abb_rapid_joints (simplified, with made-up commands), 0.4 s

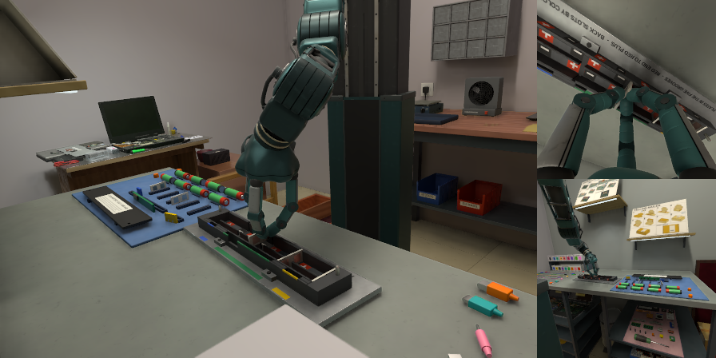R joints -26 38 43 -38 -107 -52, 518 119 902, 5 -11 -99, 24 97 -9, 2, tips 0 -11 153, 7 4 152, -7 4 152. Torso joints 811. Base. Camera 943 507 1161, -72 -63 -29, -64 77 -8
MoveAbsJ [-25.6,38.0,43.4,-37.9,-107.4,-52.2], v10, fine, tool0;
g_MoveTo 1.8;
Set_thumb [0.0,-11.2,153.2];
Set_index [7.3,4.2,151.7];
Set_middle [-6.9,4.0,151.9];
Set_torso [811.5];
Set_base [0.0,0.0,0.0];

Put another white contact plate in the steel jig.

MoveAbsJ [-25.8,38.5,41.8,-37.6,-106.6,-51.3], v20, fine, tool0;
g_MoveTo 6.4;
Set_thumb [0.0,-14.0,152.9];
Set_index [8.9,4.8,151.8];
Set_middle [-8.6,4.6,152.0];
